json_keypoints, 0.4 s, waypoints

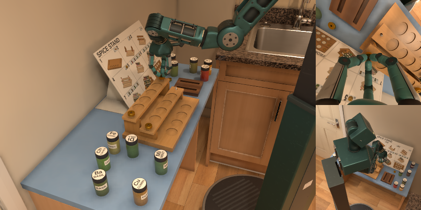R 400 307 133, 0 0 -100, -73 68 0, 8, tips 0 -12 152, 11 6 152, -11 6 152. Base. Camera -496 797 680, 73 -38 -57, -48 -88 -3
{"arm": {"points": [400.4, 307.1, 253.2, 410.6, 297.0, 133.2, 389.9, 316.4, 133.2], "thumb": [0.0, -12.3, 152.2], "index": [10.8, 6.3, 152.2], "middle": [-11.1, 6.4, 152.3]}, "base": [0.0, 0.0, 0.000]}

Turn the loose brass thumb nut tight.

{"arm": {"points": [400.1, 306.5, 254.3, 414.3, 307.6, 134.2, 385.1, 303.8, 134.4], "thumb": [0.0, -12.7, 152.4], "index": [10.7, 6.5, 152.4], "middle": [-12.0, 6.8, 152.7]}, "base": [0.2, 0.0, 0.000]}
